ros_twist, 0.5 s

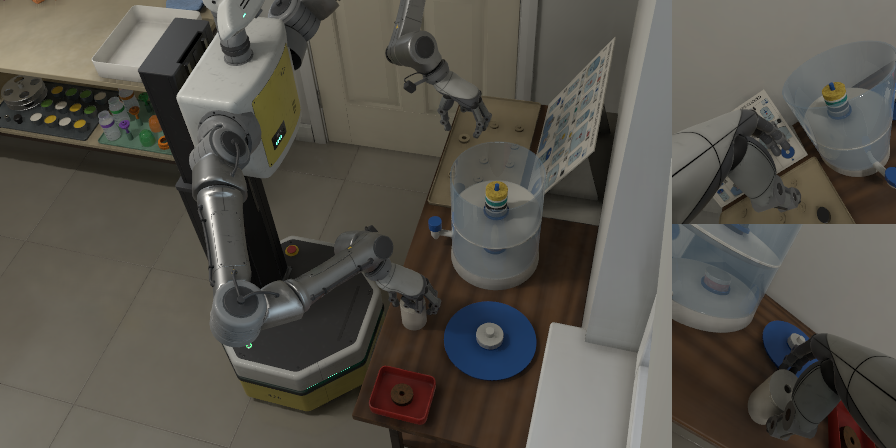R 513 -275 827, 2 0 -100, 100 0 2, 65, tips 12 10 134, 26 92 136, 7 91 136, -11 43 71. L 542 113 1030, 2 -7 -100, -100 0 -2, 56, tips 13 -15 134, 26 -86 135, 7 -87 136, -11 -43 71. Base. Camera 866 -1249 2382, -30 57 -76, 94 32 -13

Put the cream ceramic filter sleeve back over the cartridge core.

right_twist: {linear: {x: 0.001, y: 0.000, z: 0.000}, angular: {x: 0.00, y: 0.00, z: 0.00}}
right_gripper: {position: 0.066}
right_thumb: {thumb_x: 0.000, thumb_y: 0.000, thumb_z: 0.000}
right_index: {index_x: 0.000, index_y: 0.000, index_z: 0.000}
right_middle: {middle_x: 0.000, middle_y: 0.000, middle_z: 0.000}
right_ring: {ring_x: 0.000, ring_y: 0.000, ring_z: 0.000}
left_twist: {linear: {x: -0.030, y: 0.037, z: -0.221}, angular: {x: 0.11, y: 0.02, z: 0.00}}
left_gripper: {position: 0.056}
left_thumb: {thumb_x: 0.000, thumb_y: 0.000, thumb_z: 0.000}
left_index: {index_x: 0.000, index_y: 0.000, index_z: 0.000}
left_middle: {middle_x: 0.000, middle_y: 0.000, middle_z: 0.000}
left_ring: {ring_x: 0.000, ring_y: 0.000, ring_z: 0.000}
cmd_vel: {linear: {x: 0.000, y: 0.000}, angular: {z: 0.000}}
